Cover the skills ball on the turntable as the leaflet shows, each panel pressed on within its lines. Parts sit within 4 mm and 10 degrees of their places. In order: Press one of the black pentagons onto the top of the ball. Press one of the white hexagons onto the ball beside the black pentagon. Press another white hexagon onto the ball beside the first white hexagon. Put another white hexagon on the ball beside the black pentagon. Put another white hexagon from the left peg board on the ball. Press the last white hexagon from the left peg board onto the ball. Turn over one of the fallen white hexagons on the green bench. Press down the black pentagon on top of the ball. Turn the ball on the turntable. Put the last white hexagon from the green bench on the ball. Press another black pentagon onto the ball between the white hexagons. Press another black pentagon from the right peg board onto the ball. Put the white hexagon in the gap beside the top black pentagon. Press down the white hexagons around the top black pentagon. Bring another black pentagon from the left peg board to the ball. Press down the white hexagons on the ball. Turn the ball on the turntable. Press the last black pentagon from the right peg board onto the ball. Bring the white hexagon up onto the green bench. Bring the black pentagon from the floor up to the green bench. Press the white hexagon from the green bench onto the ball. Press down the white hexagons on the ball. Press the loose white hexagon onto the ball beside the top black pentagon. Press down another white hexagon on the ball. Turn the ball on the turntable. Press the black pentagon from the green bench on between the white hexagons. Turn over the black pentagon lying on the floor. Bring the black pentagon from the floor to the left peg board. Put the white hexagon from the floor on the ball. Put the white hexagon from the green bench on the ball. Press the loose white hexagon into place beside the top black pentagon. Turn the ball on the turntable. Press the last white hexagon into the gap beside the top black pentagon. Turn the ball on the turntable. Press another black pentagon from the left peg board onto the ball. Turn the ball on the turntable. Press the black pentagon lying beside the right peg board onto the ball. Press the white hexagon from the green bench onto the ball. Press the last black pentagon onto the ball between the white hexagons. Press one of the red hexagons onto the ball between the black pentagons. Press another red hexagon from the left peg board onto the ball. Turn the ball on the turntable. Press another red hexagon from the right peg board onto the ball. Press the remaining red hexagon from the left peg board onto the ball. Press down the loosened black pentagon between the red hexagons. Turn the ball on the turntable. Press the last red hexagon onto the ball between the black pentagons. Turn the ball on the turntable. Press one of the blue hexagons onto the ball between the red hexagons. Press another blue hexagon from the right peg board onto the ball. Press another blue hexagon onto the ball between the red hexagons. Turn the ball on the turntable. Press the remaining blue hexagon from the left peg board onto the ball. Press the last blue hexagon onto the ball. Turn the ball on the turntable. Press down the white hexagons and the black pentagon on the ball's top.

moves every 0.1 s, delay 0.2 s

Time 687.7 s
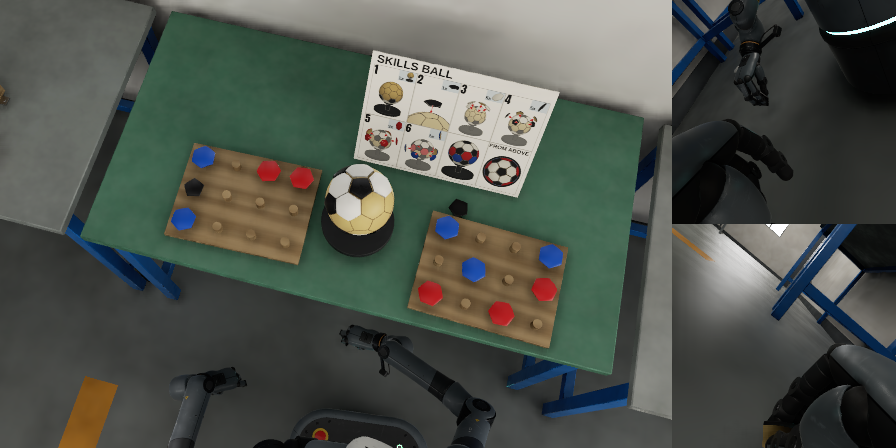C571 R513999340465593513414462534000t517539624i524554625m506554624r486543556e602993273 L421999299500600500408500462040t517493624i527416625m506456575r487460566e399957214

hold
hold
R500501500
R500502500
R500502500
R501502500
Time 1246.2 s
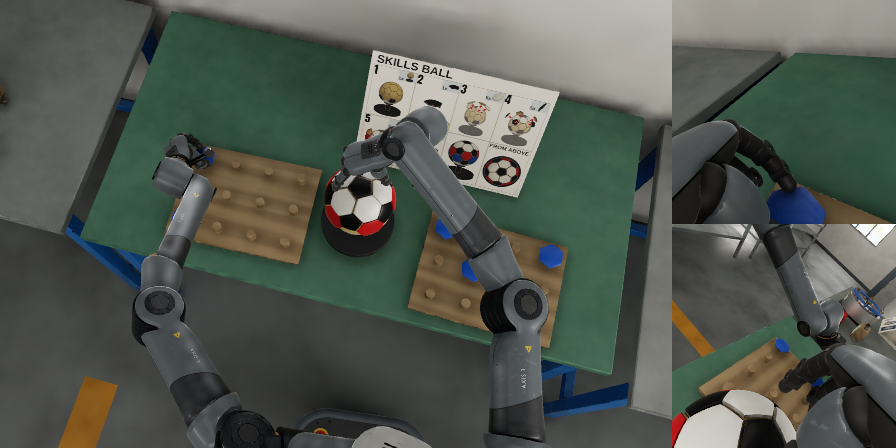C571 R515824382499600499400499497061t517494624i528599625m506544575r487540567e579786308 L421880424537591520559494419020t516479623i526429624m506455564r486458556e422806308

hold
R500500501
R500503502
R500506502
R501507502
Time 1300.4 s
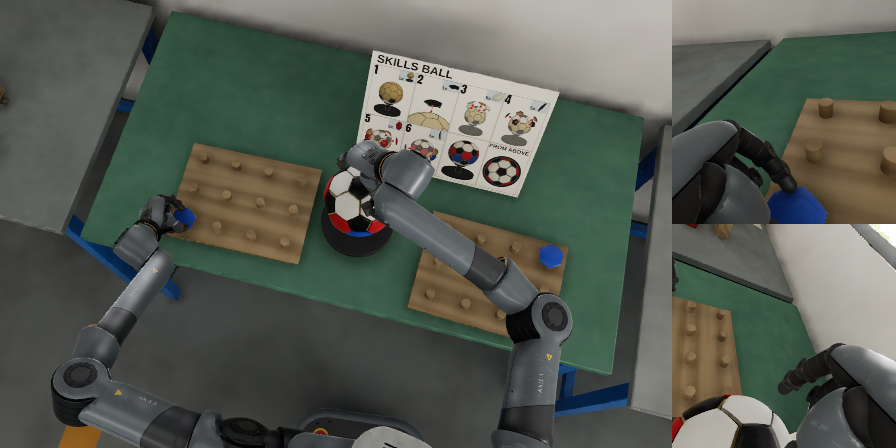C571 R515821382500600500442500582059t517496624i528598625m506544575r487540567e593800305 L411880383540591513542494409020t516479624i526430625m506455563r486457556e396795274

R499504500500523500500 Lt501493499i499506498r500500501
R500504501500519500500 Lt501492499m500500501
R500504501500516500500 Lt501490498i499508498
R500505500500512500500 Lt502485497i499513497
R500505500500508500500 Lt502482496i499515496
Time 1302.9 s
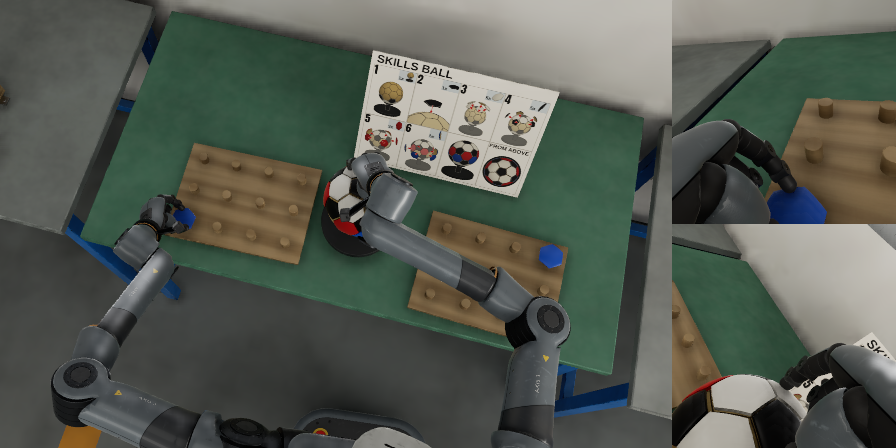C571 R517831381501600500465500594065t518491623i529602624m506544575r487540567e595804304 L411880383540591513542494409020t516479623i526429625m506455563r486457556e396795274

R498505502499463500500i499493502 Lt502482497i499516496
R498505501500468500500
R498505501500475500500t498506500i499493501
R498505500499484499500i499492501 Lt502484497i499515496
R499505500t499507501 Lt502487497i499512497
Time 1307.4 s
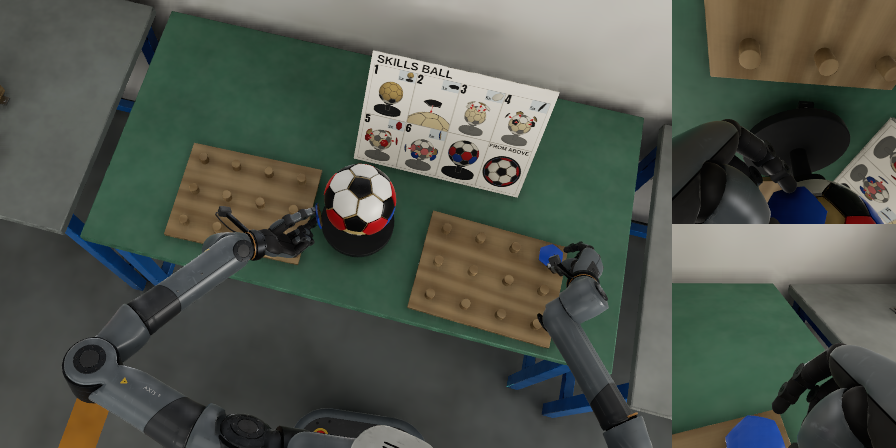C571 R632874355472591531582506557024t517519624i526574625m506544575r487540567e640823235 L492853373584487553474405518020t516479624i526429625m506456566r487458559e400796283

Lr500500501
R500500500 Lm500501502r500500502
hold
Lt501495499i500505499
R500500499 Lt501494499
Lm500499499r500500499
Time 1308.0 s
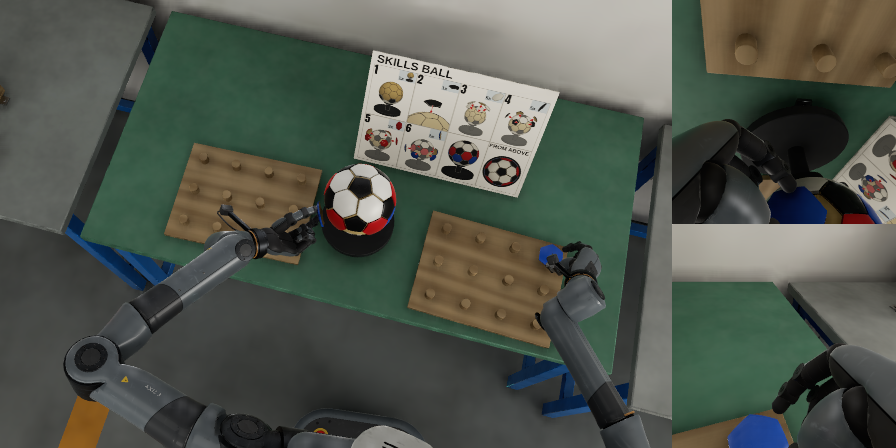C571 R632875355472591531582506557024t517519624i526574625m506544575r487540567e640824236 L492853373584487553474405518020t517479623i526429625m506456568r487458560e400796283

Li500506499
hold
Lm500500499r500500499
R500501501 L500500501
R499504504 L501501504500500498500
R498508507500499500500 L502502507500499497500
R497510508 L503502508500499497500
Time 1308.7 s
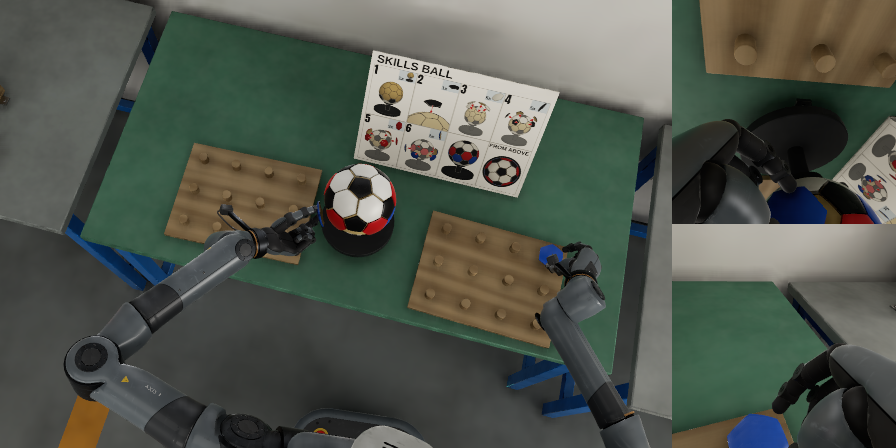C571 R632875355472591531582505557024t517519624i526574625m506544575r487540567e640824236 L492853373584486553473405518020t517479623i526429625m506456566r487458559e400796284

R498510506 L503501506500500498500
R499507503 L503500503
R500505500 L503499501
R500505499
R500505499
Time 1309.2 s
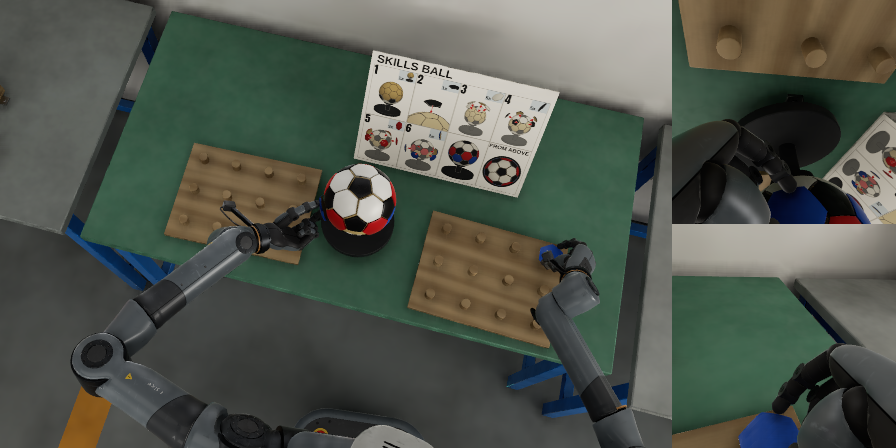C571 R631880358472591531582506558024t517519624i526574625m506544575r487540567e638827239 L494853377583483553470406518020t517479623i526429625m506456566r487458559e401800285

R500503500
hold
Rt500504500i500496500
Rt500505499i500494499m500500499 Li500505499m500500501
Rt500512498i499488497m500500497r500500498
Rt501519496i499481495r500500497
Rt501519496m500500497
Rm500500497r500500497
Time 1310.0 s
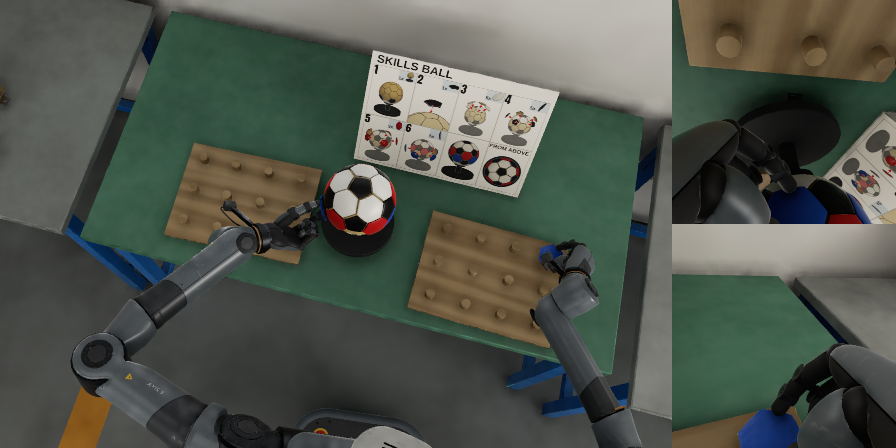C571 R631881358472591531582505557021t517521623i526571625m506544574r487540566e638828239 L494853377583483553470406517020t517479623i526429625m506456567r487458559e402800286

Rm500500497r500500497
Rt502517496i499484495m500500497
Rt502515497i499486496m500500497r500500497
Rt502513498i499488497m500500497 L501500501
Rt502512498m500500497r500501497 L503501501500501499500
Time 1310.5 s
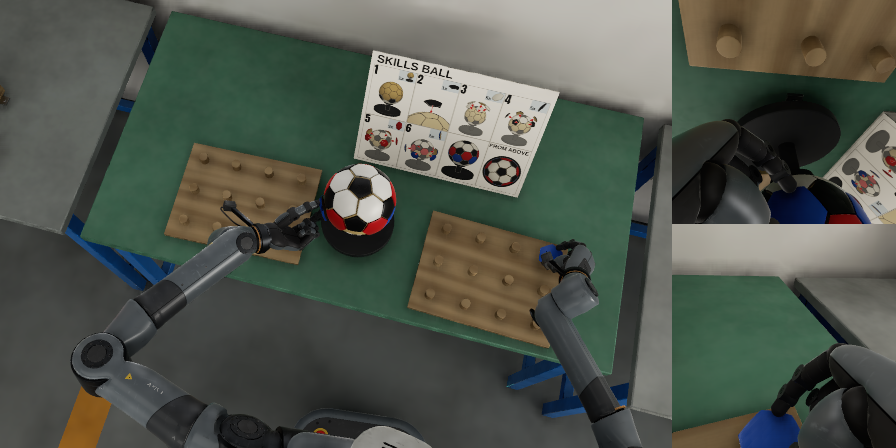C571 R631881358472591531582505557020t516521623i526571625m506544569r487540561e638828239 L494853377583483553470406517020t517479623i526429625m506456567r487458559e402800286

Ri499489497m500500497 L504501502
Rt501511498r500501498 L503500501500501499500
Ri499490498m500501498r500501499 L501500500
Rt501510498r500501499
Rt501511498i499489498r500501499
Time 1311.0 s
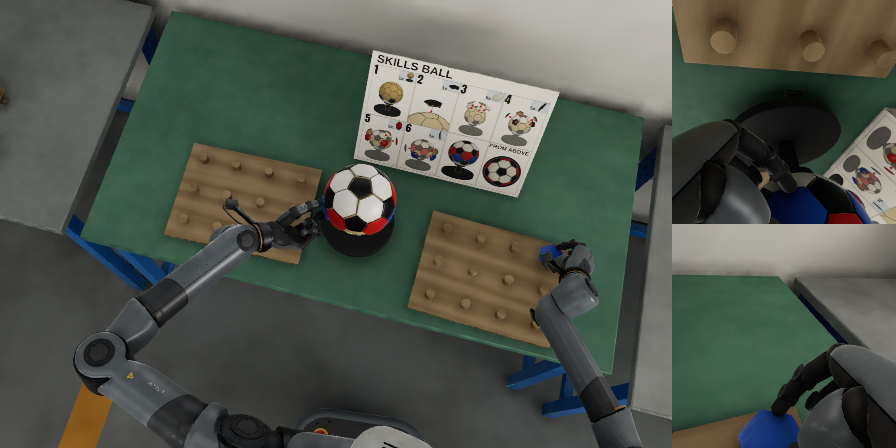C571 R631881358472591531582505557020t516521624i526571625m506544564r487541558e638828239 L495853377583482552469407518020t517479623i526429625m506456567r487458559e402802286

Rr500501499
hold
Rt501508499i499492498
Rt501507499i499493498 L501500501
Rt501506499i499494498
Rm500500501r500500501 L501499501
Rt501509498i499492498 L502499501
Rt501513497i499487497
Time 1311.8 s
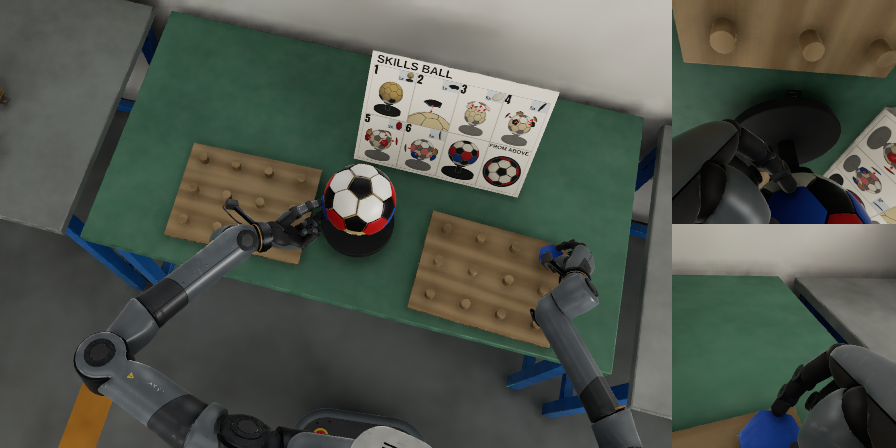C571 R631881358472591531582505557021t516521624i526571625m506545564r486543556e638828239 L495853377584482552469407518020t517479623i526429625m506456567r487458559e402802286

Rt502517497i499483496 L502500500
Rt502518496m500500499 L502500500
Ri498482495r500500499 L503499501
Rt502516496i499484495
Rt502514497i499487496 Li500506499m500500499
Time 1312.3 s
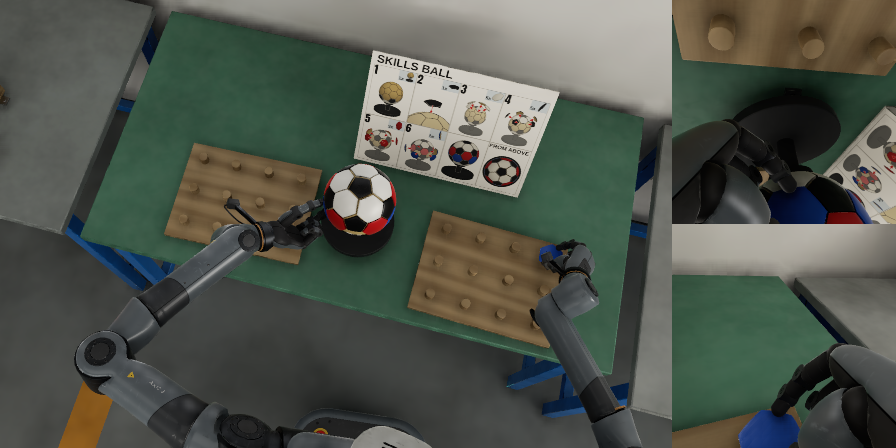C571 R631881358472591531582505557020t516521623i526571625m506545564r486543557e638828239 L496853377583482552469407518020t517479623i526429625m506456567r487458559e402802287

Rt502512498i499488497 L503499501500500500500t501492499i500507498
Rt502511498i499489497 Lt501490499i499509498m500500498r500499499
Rt502512498i499488497 Lt501489498i499510498m500500498r500499498
Lt501486497i499512497
L502499501500501500500t501487497i499511497m500499498
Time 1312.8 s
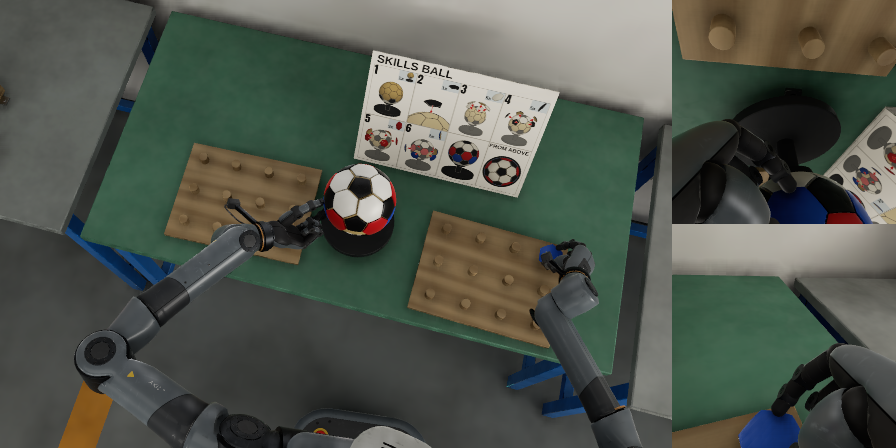C571 R631881358472591531582505557021t516521623i526571625m506545563r486543556e638828239 L496853377583482552469407518020t516479624i526430625m506456566r487458558e403802287

L501500501501505500500t501492499i499507499
L501500502502510499500t502493499i500506499
L500500502503512499500t502495499i500505499m500501501r500500501
L500500502503511500500t501496499i500503499m500501503r500501502
L501500501501507500500m500501504r500501503
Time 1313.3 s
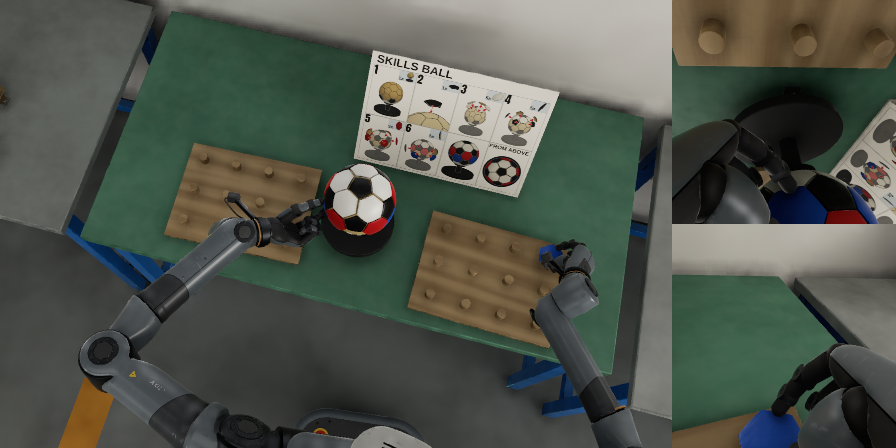C571 R631881358472591531582505557021t516521623i526571625m506545563r486543556e638828239 L496853378588481543470407519020t516479624i526430625m506455563r486457557e403804288

L501500500t501497500i500502500m500500504r500501503
Lm500500504r500501503
Li500501500r500501503
Lm500500502
L502500500t500498500i500500499m500500502r500500502
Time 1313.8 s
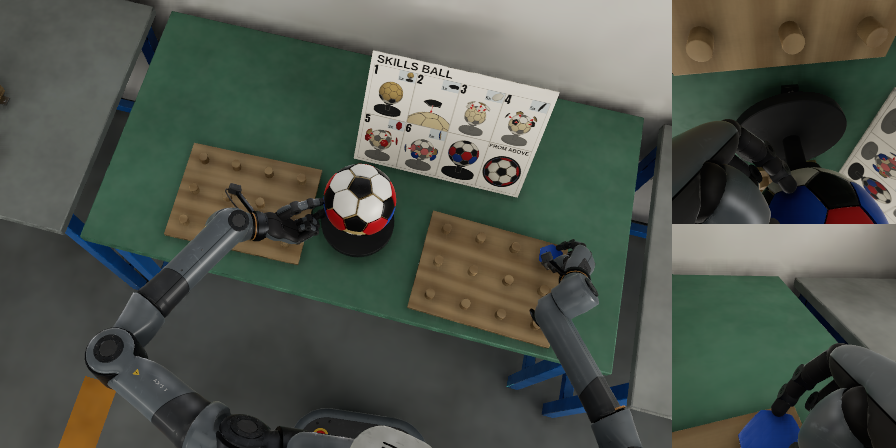C571 R631881358472591531582505557021t516521623i526571625m506545563r486543556e638828239 L496853378591480535471406520020t517480624i526430625m506456569r487459561e405808289

Lt500499500i500498500m500500504r500500503
Lt500501500m500500504r500500504
Li500497501m500500503
Lm500500502
hold
Li500496501
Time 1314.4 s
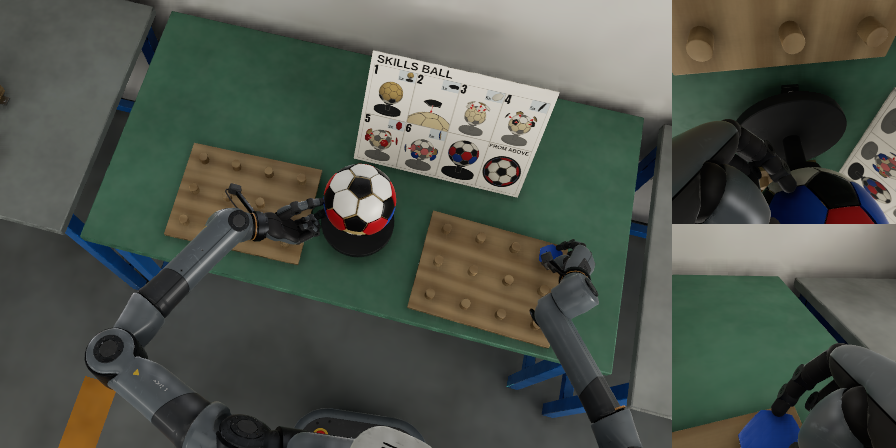C571 R631881358472591531582505557021t516521623i526571625m506545563r486543556e638828239 L496853378591480536471406520021t517480624i526429625m506456575r487459567e405808289

Li500496500
L502501501500500501500i500495500
L503500501
L503499501500500502500i500494501
L504499501500500503500
L506499501499500504500i500494501
L507499501i500494501
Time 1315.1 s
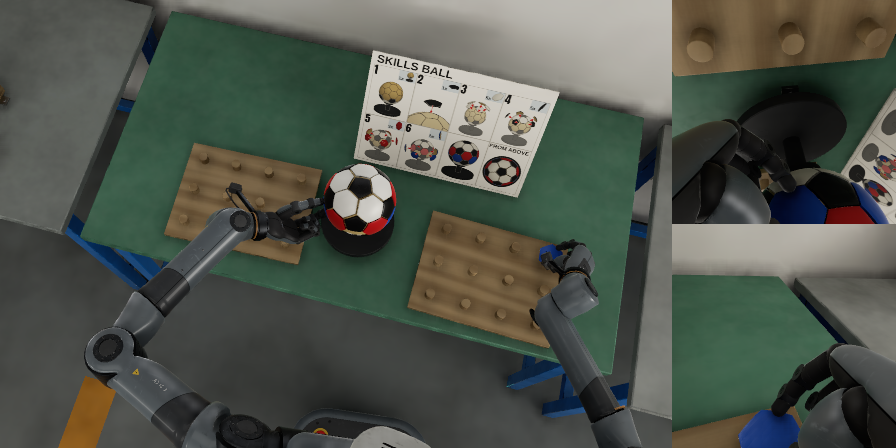C571 R631881358472591531582505557021t516521623i526571625m506545563r486543556e638828239 L496853378592482535474406520021t517480624i526429624m506456575r487459567e405807290

L507499501500500502500i501493501
L507499501500500502500
R502502500 L508500501
Li501493501
L508500501
